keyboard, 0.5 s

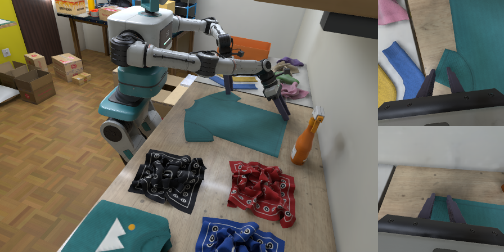R 511 587 960, 58 76 -28, -43 0 -90, 36. L 268 586 1171, 27 96 -13, -43 0 -90, 36. Base. Camera 1466, 5 58 81, 100 -9 0

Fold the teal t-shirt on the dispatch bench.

R> d1 f2 x10 L> a1 f3
